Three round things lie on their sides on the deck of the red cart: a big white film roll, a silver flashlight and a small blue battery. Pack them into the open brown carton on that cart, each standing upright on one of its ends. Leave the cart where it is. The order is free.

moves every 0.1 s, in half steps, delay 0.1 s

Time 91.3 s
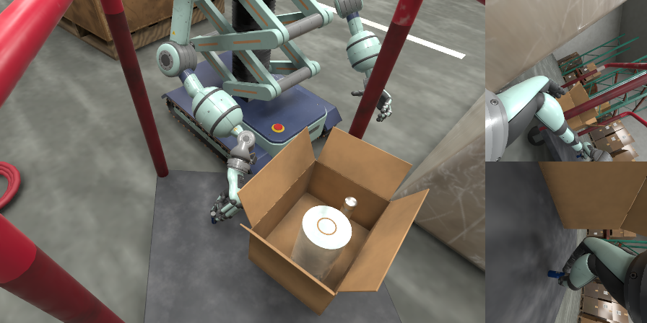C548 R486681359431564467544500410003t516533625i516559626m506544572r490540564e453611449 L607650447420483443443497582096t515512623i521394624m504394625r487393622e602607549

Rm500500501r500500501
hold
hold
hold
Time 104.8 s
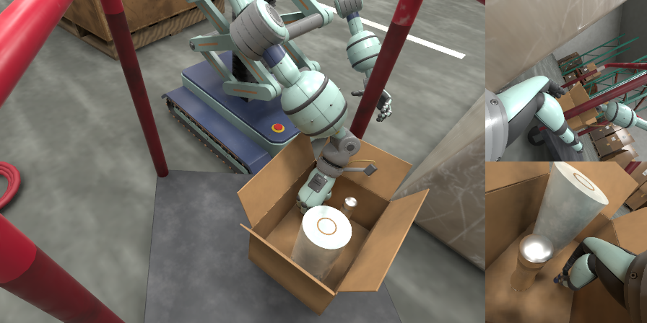C548 R551672354509599505429510430002t516534624i516559625m506544565r490542558e508568402 L607650447420483443443497582096t515512623i521394624m504394625r487393622e602607549

Rt500503499i500496499m500501500
Rt500502499i500497499m500500502r500499501
Ri500498499m500499503r500499503
Rt500502500i500499500m500499504
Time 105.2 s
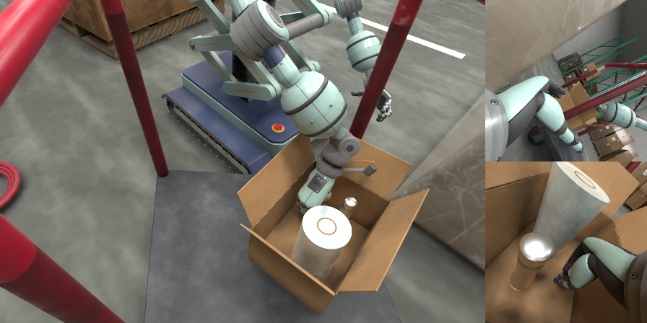C548 R551672353509599505429510430004t515533624i516560625m506544566r490542559e508568402 L608650447420483443443497582096t515512623i521394624m504394625r487393622e602607549

R496498504i500498500r500499503
R496508504t501506499i501494499
R498514504t501504499i501495499m500500499r500499500
R498514506t500504499m500500499r500500499
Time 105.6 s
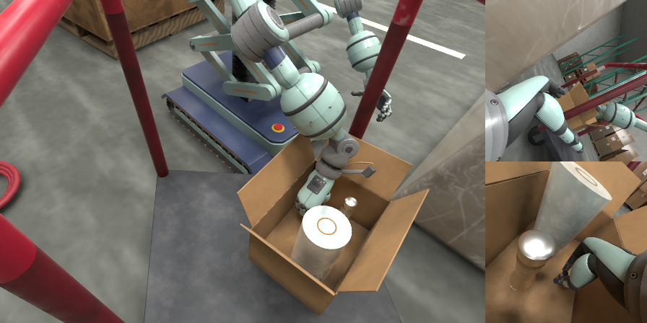C548 R551674353509599505429510430003t516534625i516560626m506544569r490541562e509570404 L607650447420483443443497582096t515512623i521394624m504394625r487393622e602607549

R496512506t500503499i500497499m500500501
R496510504r500500501
R496506506500500500500t500502499i500498499m500500502r500500502
hold
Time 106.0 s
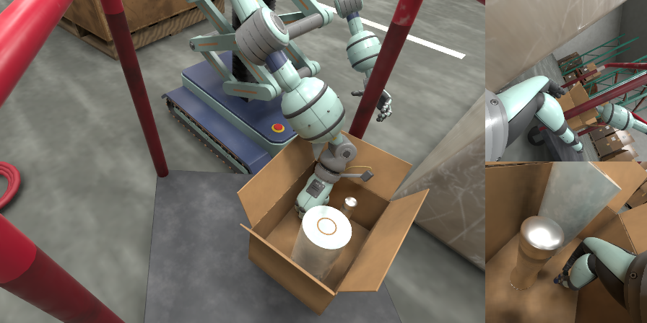C548 R551677353509599505429510430003t515534624i516559626m506544570r490541561e510573406 L607650447420483443443497582096t515512623i521394624m504394625r487393622e602607549

Rt500502500m500500502r500500502
hold
hold
Rt500502500i500499500
Rt500500499i500499500m500500499
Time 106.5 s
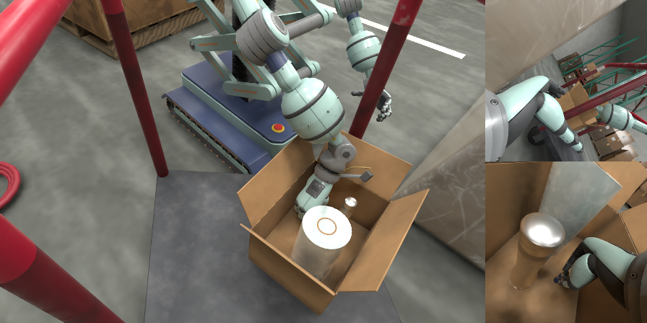C548 R551677354509599505429510430004t515533625i516559625m506544572r490541564e511574407 L607650447420483443443497582096t515512623i521394624m504394625r487393622e602607549

Ri500501500r500500499
Rt500499500
Rt500499500i500502500
Rt500498500
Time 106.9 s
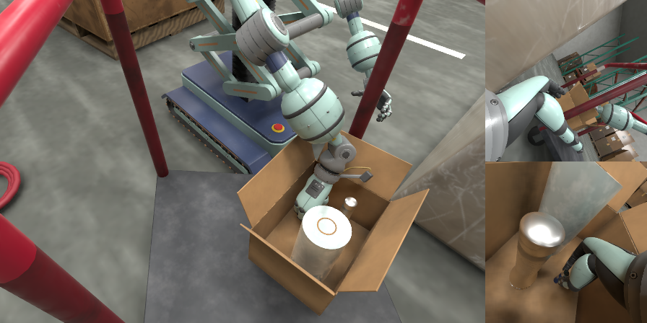C548 R551677354509599505429510430005t515532624i516560625m507544571r490541563e511574407 L607650447420483443443497582096t515512623i521394624m504394625r487393622e602607549

Rt500496500i499504500
Rt500493500i499508500m500500501r500500502
Rt500492500i499509500m500500502
Ri500507500r500500503
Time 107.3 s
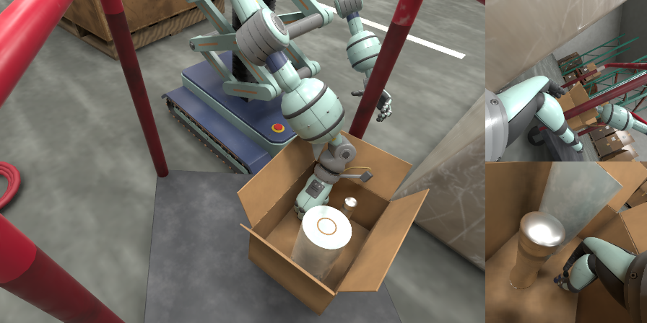C548 R551677354509599505429510430013t515527624i515566625m507544571r490541564e511574407 L607650447420483443443497582096t515512623i521394624m504394625r487393622e602607549

Rm500500502
hold
R496492504
R496486504
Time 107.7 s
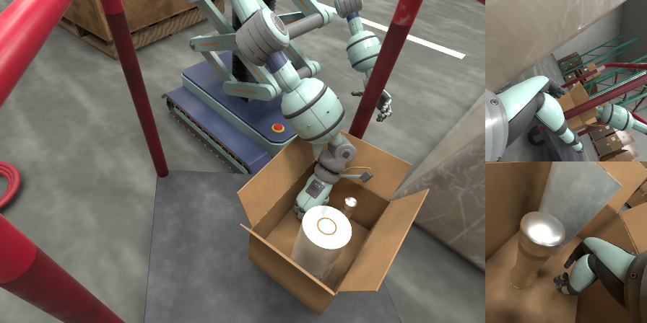C548 R551677354509599505429510430020t515523624i515571625m507544574r490541566e511574407 L607650447420483443443497582096t515512623i521394624m504394625r487393622e602607549

R498478504
R498472502m500500501
R498468504
R498458502e503476486
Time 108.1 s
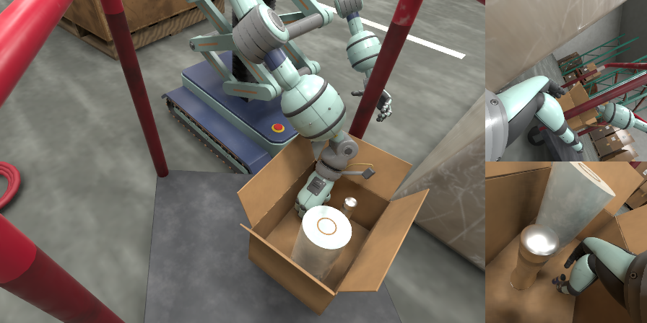C548 R551673353509599505429510430020t515522624i515571625m507544574r490541566e508569403 L607650447420483443443497582096t515512623i521394624m504394625r487393622e602607549

R502446502498500498500
R504428502494500496500
R506414506492500494500
R508404506492500494500
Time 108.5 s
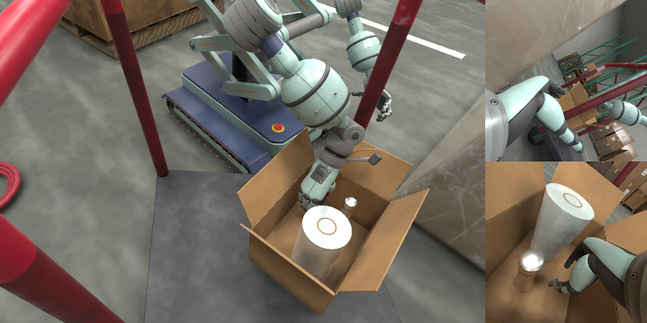C548 R552658354512599501429509430020t515522624i515571625m507544574r490541566e502556395 L607650447420483443443497582096t515512623i521394624m504394625r487393622e602607549

R508396506492500494500e475438477
R506394504492498494500e475436481
R502400506492496494500e469448484
R500408508490494491500e463466486
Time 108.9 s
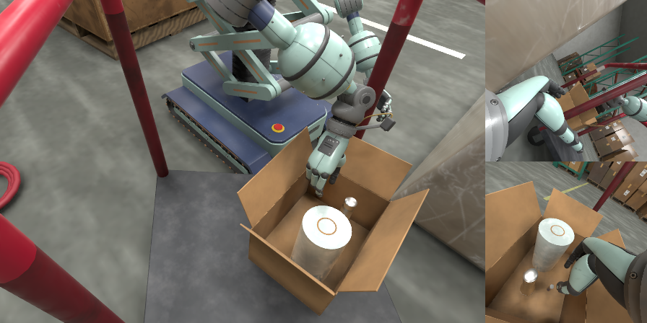C548 R553639354517599496431509429020t515522624i515571625m507544574r490541566e496544390 L607650448420483443443497582096t515512623i521394624m504394625r487393622e602606548

R500416508490492491500e463470490
R500428506492492492500
R500436506492492494500
R498448506494494496500
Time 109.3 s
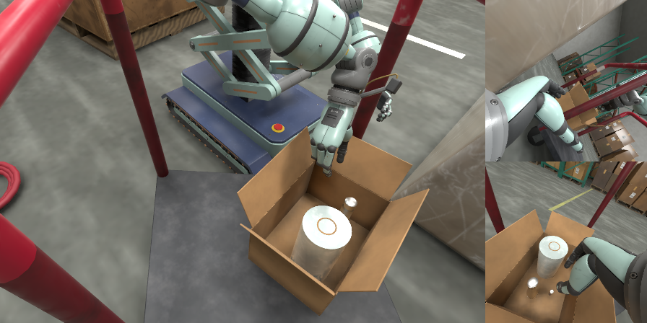C548 R554620356524597490436508424020t515522624i515571625m507544574r490541566e484534387 L607650448420483443443497582096t515512623i521394624m504394625r487393622e602606548

R498452504496496496500
R500458504496496496500
R498468504
R498484502498498498500
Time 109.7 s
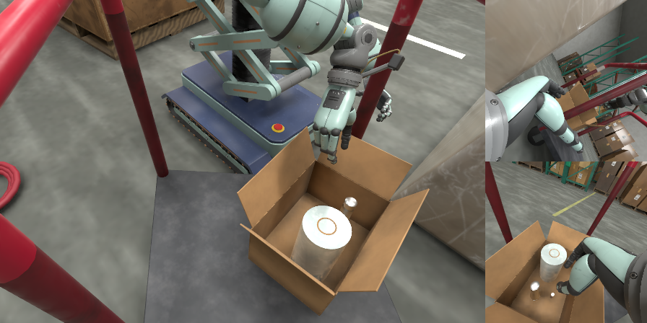C548 R554612357527596488438508422020t515522624i515571625m507544574r490541566e481530386 L607650447420483443443497582096t515512623i521394624m504394625r487393622e602606548

R500494502
hold
hold
hold
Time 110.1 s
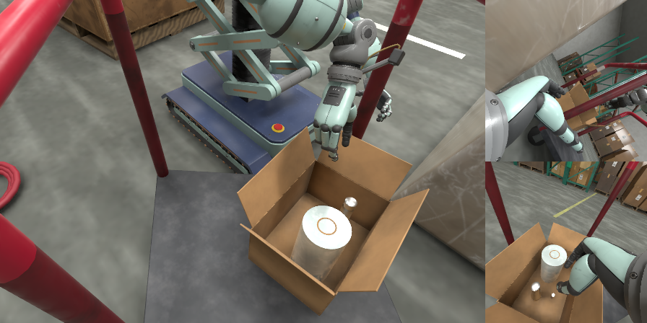C548 R554611357528595488439508421020t515522624i515571625m507544574r490541566e480529386 L607650447420483443443497582096t515512623i521394624m504394625r487393622e602606548

hold
hold
hold
hold
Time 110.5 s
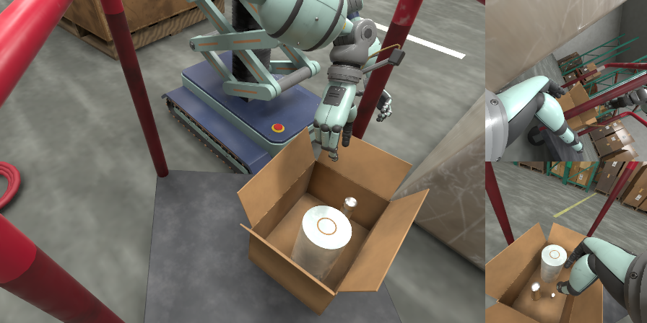C548 R554611357527595488439508421020t515522624i515571625m507544574r490541566e480529386 L607650447420483443443497582096t515512623i521394624m504394625r487393622e602606548

hold
hold
hold
hold
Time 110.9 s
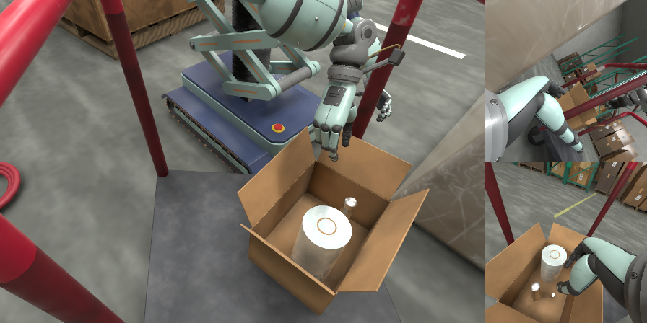C548 R554611357527595488439508421020t515522624i515571625m507544574r490541566e480529386 L607650447420483443443497582096t515512623i521394624m504394625r487393622e602606548

done
